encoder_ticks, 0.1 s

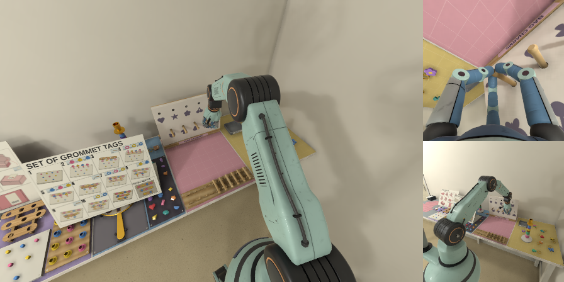R joints 10 49 70 5 43 -28, 673 -113 947, 25 0 -97, 94 26 24, 8, tips 0 -8 144, 12 4 146, -13 6 146. Torso joints 310. Base. Head -25 47. Camera 41 176 1562, 62 -29 -73, -42 -91 0
2165,2601,2839,2103,2535,1726,8,0,-8,144,12,4,146,-13,6,146,310,0,0,2048,1764,2583

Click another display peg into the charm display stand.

2165,2605,2832,2103,2538,1727,0,0,-6,142,-1,4,140,-1,1,139,310,0,0,2048,1764,2583
